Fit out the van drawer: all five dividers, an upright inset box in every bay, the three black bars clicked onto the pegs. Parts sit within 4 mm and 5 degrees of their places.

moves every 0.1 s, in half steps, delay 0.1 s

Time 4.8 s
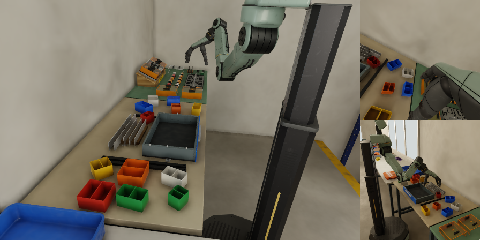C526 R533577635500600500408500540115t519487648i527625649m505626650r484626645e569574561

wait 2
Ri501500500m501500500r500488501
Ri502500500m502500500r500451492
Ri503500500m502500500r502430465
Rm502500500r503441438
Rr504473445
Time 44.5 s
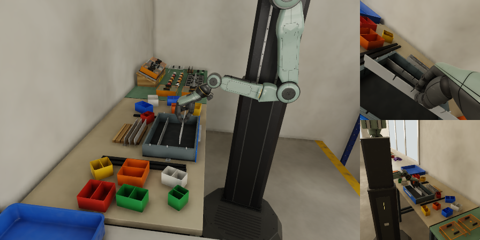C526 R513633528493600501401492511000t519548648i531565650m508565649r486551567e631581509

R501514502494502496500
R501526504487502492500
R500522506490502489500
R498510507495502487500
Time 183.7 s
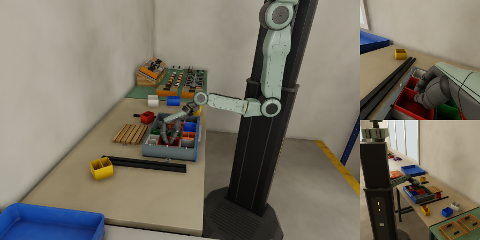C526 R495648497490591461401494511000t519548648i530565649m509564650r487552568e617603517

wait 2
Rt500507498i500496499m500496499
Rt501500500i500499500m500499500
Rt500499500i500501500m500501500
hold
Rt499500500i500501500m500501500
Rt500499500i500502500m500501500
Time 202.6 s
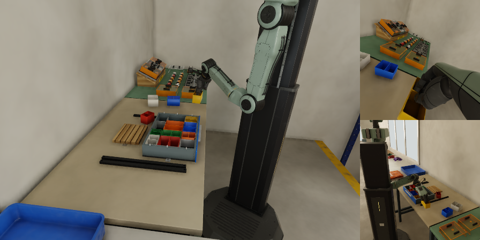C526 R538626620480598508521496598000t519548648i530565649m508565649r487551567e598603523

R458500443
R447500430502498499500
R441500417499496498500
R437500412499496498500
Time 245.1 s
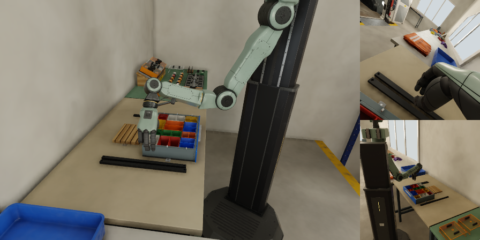C526 R475637466500600501490501401013t519540649i530572650m508572650r487548580e559593511

R461516476498500501500
R479510488
R490506495
hold
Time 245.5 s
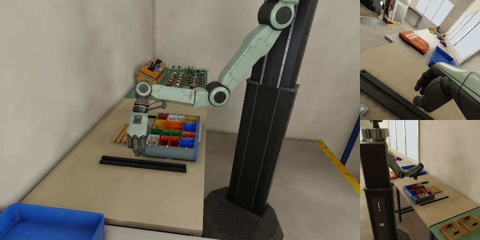C526 R467640461501600500490500401013t519540649i530572650m508572650r487548580e549587507

hold
hold
hold
hold
hold
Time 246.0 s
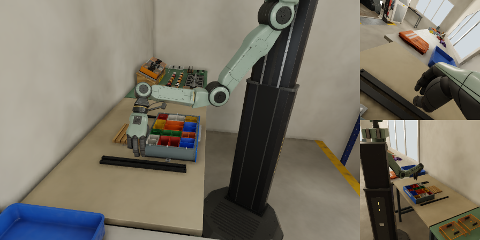C526 R467640461500600500489500401013t519540649i530572650m508572650r487548580e549587507

R498502501
hold
R500500500
hold
Rt500499500i500502500m500501500
R501516502500502500500t500495500i500505500m500504500
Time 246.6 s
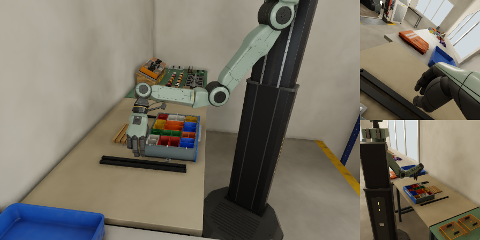C526 R467640461500600500489500401013t519540649i530572650m508572650r487548580e549587507

R501536502i500506501m500505500
R502550499t500496500
R500552500501500502500i500502500
R500544500
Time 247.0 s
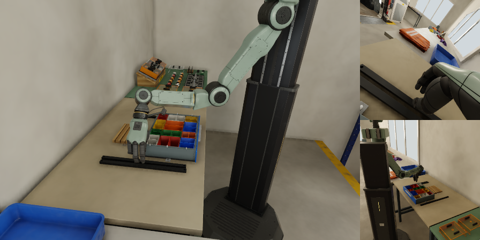C526 R467649461501600500489500401023t519535649i530578651m508577650r487548580e549587507

R500536500
R500526500
R502516499
R499508498
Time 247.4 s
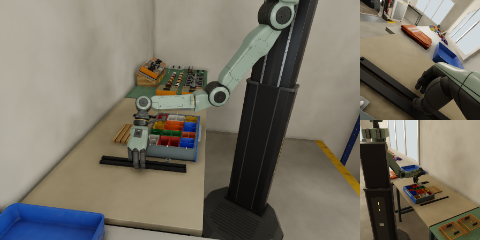C526 R467656461500600500489500401023t519535649i530578650m508577650r487548580e549587507

R501506496
R500504489
R498502484
R497502480
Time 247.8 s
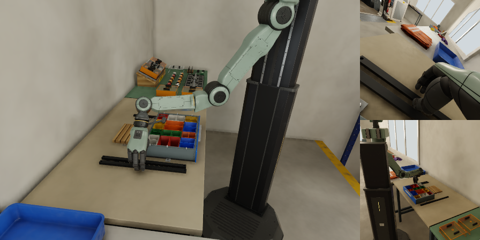C526 R467657460500600500489500401024t519535649i530578650m508577650r487548580e549587507

R498504482
R499506492t501500500
R501510502
R502512506
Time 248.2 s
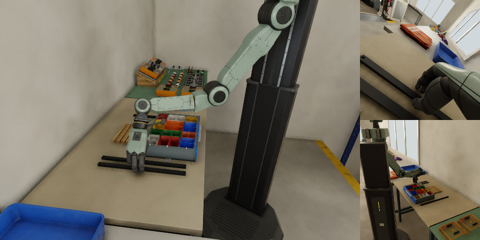C526 R466658457500600500489500401024t519535649i530578650m508577650r487548580e548586505

R500510506
hold
Rt499499500
hold
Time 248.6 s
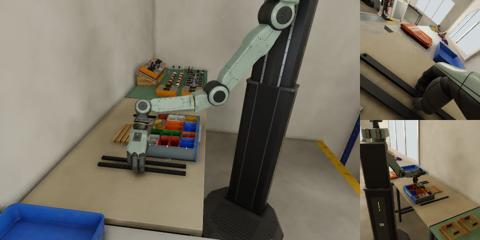C526 R466658458500600500489500401023t520536648i530578650m508577650r487548580e548586506

Rt499498500m500501499
Rt499499500i501499500m500498499
Rt499503500i500495500m500495500
Rm500496500
Ri500495500m500496500
Rt500504500i500494500m500495500
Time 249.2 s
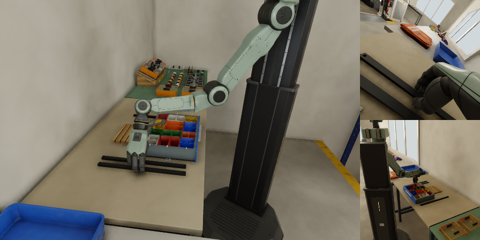C526 R466658458500600500489500401019t520537648i531576650m508574650r487548580e548586506

Ri500495500m500499500
Rt500499500i500494500m500501500
Rt500503499i500497499m500498499
Rt500509498i499495498m500495499r500500498
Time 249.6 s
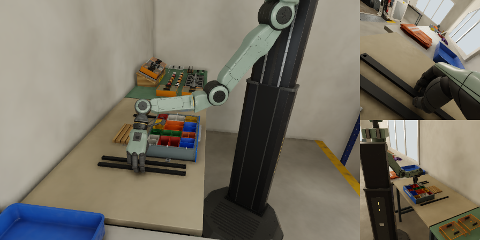C526 R466658458499600500489500401016t520537649i531571651m508573650r487548580e548586506

Rt501515496i499494497m500493497r500500496
Rt501516496i498493498m500493498
R502502499r500500496
R502494499i499493498r500500497
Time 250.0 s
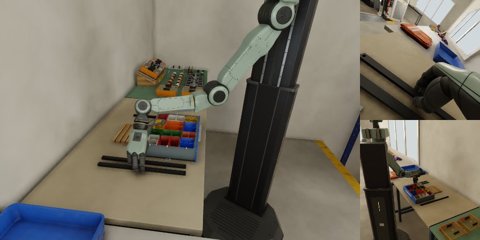C526 R466658458500600500489500401013t520539649i531571650m509571650r487548576e548586506

R500472500m499493497r500500497
R500446500i499492497r500501497
R500426500
R501418502r500501497
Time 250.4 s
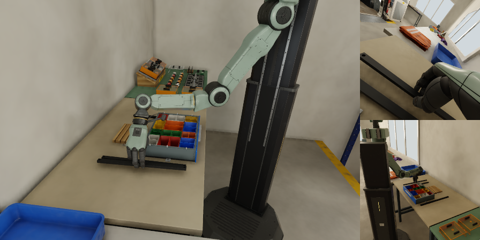C526 R467650458499600500489500401013t520539649i531571650m508571650r487549572e549587506

R500426500
R500440500t502514496i499493498r500501497
R500466500
R498488501
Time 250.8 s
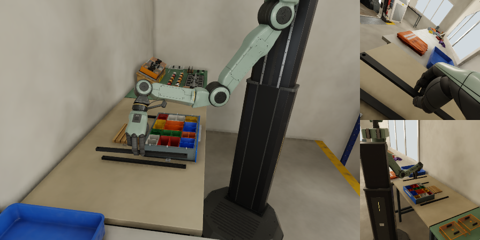C526 R467636458499600500489500401013t520539649i531571650m508571650r487550568e549587506

Rr500502499
hold
R501500502500502500500
R507500514500508500500
